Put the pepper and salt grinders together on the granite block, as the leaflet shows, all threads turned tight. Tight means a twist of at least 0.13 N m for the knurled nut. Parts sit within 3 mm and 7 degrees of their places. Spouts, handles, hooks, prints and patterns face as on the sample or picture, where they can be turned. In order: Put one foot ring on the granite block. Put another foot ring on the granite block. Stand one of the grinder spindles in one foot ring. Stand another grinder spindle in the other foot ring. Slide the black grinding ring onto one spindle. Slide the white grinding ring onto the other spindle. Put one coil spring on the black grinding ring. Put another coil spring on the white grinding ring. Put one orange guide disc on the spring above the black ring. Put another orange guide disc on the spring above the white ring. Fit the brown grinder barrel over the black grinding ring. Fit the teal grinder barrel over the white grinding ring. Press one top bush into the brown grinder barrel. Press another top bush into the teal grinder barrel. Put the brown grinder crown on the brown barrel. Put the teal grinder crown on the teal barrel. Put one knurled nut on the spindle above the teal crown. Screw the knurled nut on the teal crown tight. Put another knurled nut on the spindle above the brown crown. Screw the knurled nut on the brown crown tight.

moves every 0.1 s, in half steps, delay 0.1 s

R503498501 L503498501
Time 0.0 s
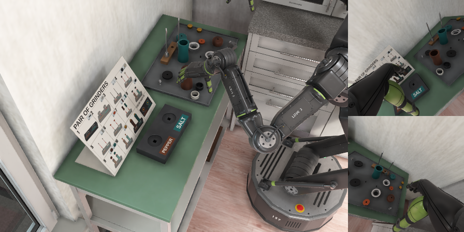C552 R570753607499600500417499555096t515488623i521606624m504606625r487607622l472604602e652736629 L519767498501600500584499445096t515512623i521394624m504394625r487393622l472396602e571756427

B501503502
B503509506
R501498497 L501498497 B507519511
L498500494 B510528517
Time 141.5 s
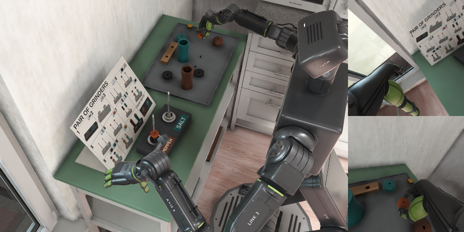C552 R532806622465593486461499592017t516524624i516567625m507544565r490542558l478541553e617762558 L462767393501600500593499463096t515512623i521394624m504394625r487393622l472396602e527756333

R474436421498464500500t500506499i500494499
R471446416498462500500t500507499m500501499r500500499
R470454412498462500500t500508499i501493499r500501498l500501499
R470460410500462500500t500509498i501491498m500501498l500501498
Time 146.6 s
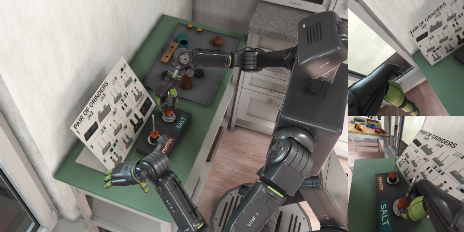C552 R490804499515592465408500460016t516524625i515567625m507543568r490542560l478540554e578774537 L462767392501600500593499463096t515512623i521394624m504394625r487393622l472396602e527756333

Rt500503499i500497500
R502496502t500501500i500499500
Rt500499500i500501500
R502494502t500497500i500503500
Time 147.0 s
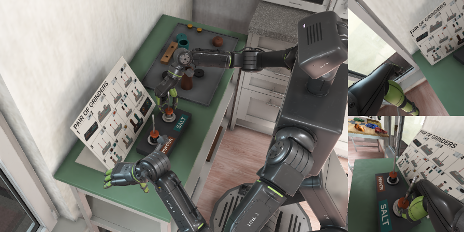C552 R490804499515593465408500460017t516524625i515568625m507543568r490542560l478540554e578774537 L462767392501600500593499463096t515512623i521394624m504394625r487393622l472396602e527756333

R503482508t500495500i500505500
R503470518500502500500t500485500i500516500m500500502r500500502l500500502
R505466542500512500500t500481500i500520500m500500504r500499504e511482527
R510468567500522500500m500500505r500499505
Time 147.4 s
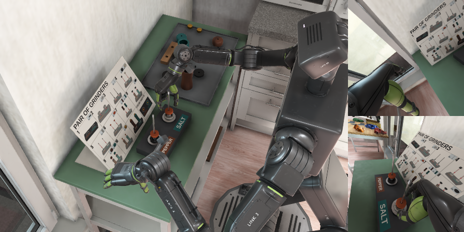C552 R490800502515592465408500462034t516513625i515580626m507543569r490542561l478540555e578772538 L462767392501600500593499463096t515512623i521394624m504394625r487393622l472396602e527756333

R518472580500530500500r500499503l500500502
R524478581500534502500t499498500r500500502
R532482580500536502500m499500501l500500502
R538486577500536500500l501499502
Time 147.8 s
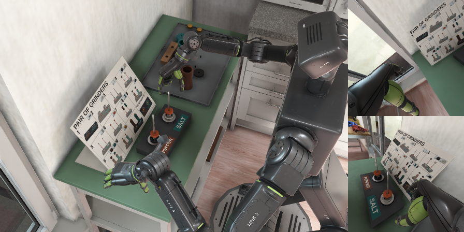C552 R494794519505593463401499485050t515502625i515591625m507543573r490541565l478540558e587770546 L462767392501600500593499463096t515512623i521394624m504394625r487393622l472396602e527756333

R542488576500536500500m500500501
R544488576500534500500
R542488576500534500500
R542488574500534500500
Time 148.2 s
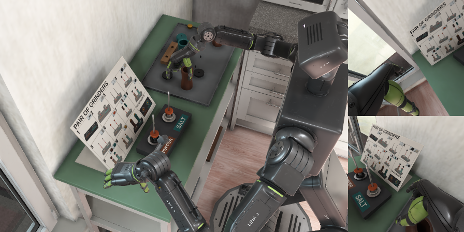C552 R502792536495593463401499512050t515502625i515591625m506543574r491541566l479539559e601768553 L462767392501600500593499463096t515512623i521394624m504394625r487393622l472396602e527756333

R539494568500528500500
R535498559500520500500
R523506539500512500500
R512512520
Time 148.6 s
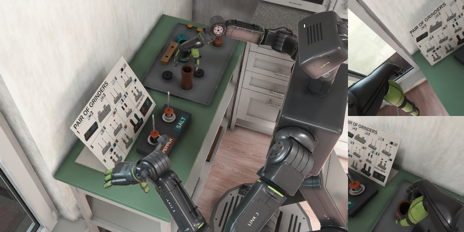C552 R510791550487593464405499531050t515502625i515591625m506543574r491541566l479539559e613765556 L462767392501600500593499463096t515512623i521394624m504394625r487393622l472396602e527756333

R506510509
R505504503
R504500501
hold
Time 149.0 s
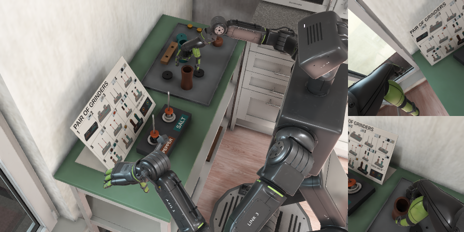C552 R511793552487593464405499532050t515502625i515591625m506543574r491541566l479539559e615765557 L462767392501600500593499463096t515512623i521394624m504394625r487393622l472396602e527756333

R502498500
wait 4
R500498498
hold
hold
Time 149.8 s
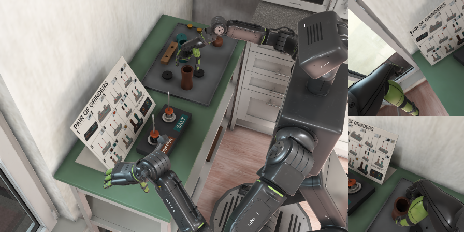C552 R511793552487593464405499531050t515502625i515591625m506543574r491541566l479539559e615765556 L462767392501600500593499463096t515512623i521394624m504394625r487393622l472396602e527756333

hold
R504510497502502500500t500502500i500495500
R504522497
R504526497t500502500i500495500
R502524500t500502500i500495500
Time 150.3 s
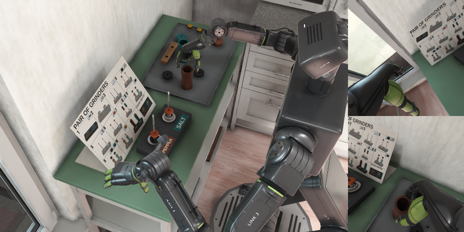C552 R511796552487593465405499532046t515504625i515587625m506543574r491541566l479539559e615766556 L462767392501600500593499463096t515512623i521394624m504394625r487393622l472396602e527756333

R502514500t500502500i500495500
Rt500502500i500495500
R502498500t500502500i500495500
Rt500502500i500495500
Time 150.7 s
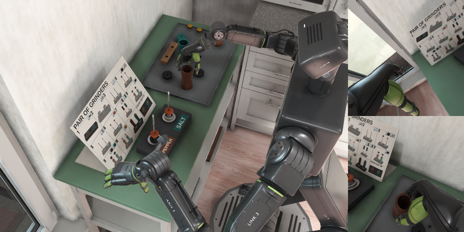C552 R511799552487593465405499532041t515506625i515581625m506543574r491541566l479539559e615767555 L462767392501600500593499463096t515512623i521394624m504394625r487393622l472396602e527756333

Rt500502500i500495500
Rt500502500i500495500
Rt500503500i500495500
Rt500499500i500499500
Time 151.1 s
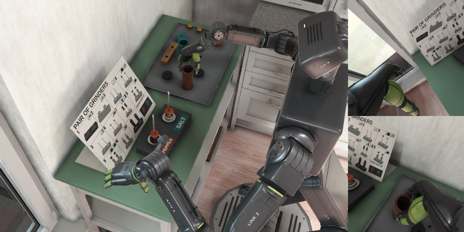C552 R511799552487593465405499532036t515508625i515575626m506543574r491541566l479539559e615767555 L462767392501600500593499463096t515512623i521394624m504394625r487393622l472396602e527756333

Rt501505500i501494499m500500499
Rt501512499i501488497m500500497r499500497l500500498
R502496498t501518498i502483496
R503480495m500500497r500500497l501500497
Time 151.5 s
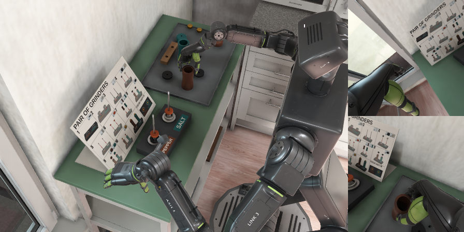C552 R511799552487593465405499532034t515509625i515573625m506543573r490541565l479539559e615767555 L462767392501600500593499463096t515512623i521394624m504394625r487393622l472396602e527756333

R504460487500498500500t501519498i502483496m500500497r500500497
R506446464500494500500m500500497l501501497
R509440437500490500500m500500497r500500497
R510438417500484500500
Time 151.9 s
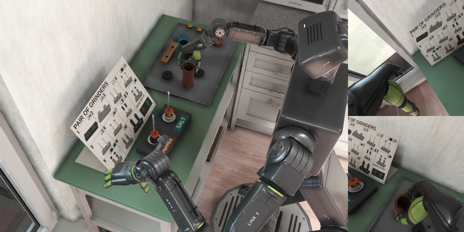C552 R511792548488593465405499530033t515510624i515572625m506543569r490541561l479539555e615765556 L462767392501600500593499463096t515512623i521394624m504394625r487393622l472396602e527756333

R506442408500478500500m500500497r500501497l500500498
R499444403498476500500
R493444404498476498500m500500497r500501498l500501498
R487446405500474498500
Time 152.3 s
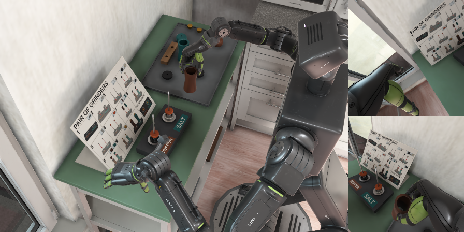C552 R512780528493593464401499516033t515510624i515572625m506544566r490541558l479540553e609764557 L462767392501600500593499463096t515512623i521394624m504394625r487393622l472396602e527756333

R481444406500474500500m500501498r500501498l500501499
R473442407498476500500
R468442410498476500500
R460444414500474500500
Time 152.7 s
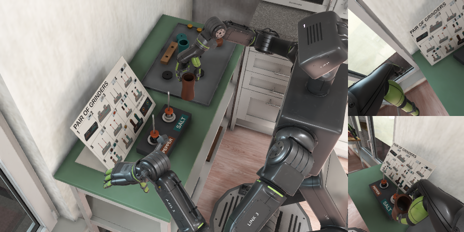C552 R508768507501593463400500497034t515510624i515572625m506544563r490542556l478541551e592763553 L462767392501600500593499463096t515512623i521394624m504394625r487393622l472396602e527756333

R453444417500474500500
R446444422498476500500
R442446427498476502500
R442450435500478502500
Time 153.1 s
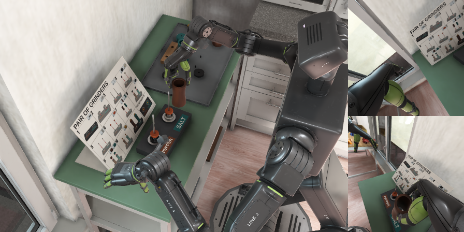C552 R497756489509593463403500478034t515510624i515572625m506544563r490542556l478541551e570757543 L462767392501600500593499463096t515512623i521394624m504394625r487393622l472396602e527756333

R441456443500482502500
R445466453498486500500
R450478460498490500500
R456490469500494502500
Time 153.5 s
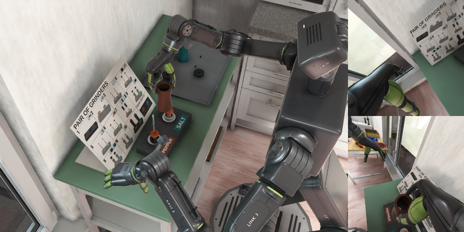C552 R484747475514593465407501463034t515510624i515572625m506544563r490542556l478541551e554747531 L462767392501600500593499463096t515512623i521394624m504394625r487393622l472396602e527756333

R466500478500496502500
R481510487
R495514495
R502510500
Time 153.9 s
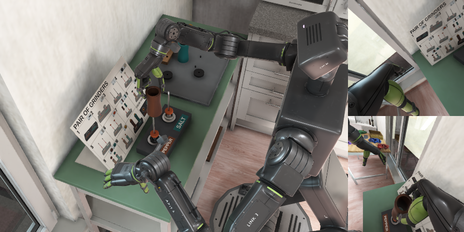C552 R476747470516593466408500460034t515510624i515572625m506544563r490542556l478541551e548743525 L462767392501600500593499463096t515512623i521394624m504394625r487393622l472396602e527756333

R502504502
hold
hold
hold
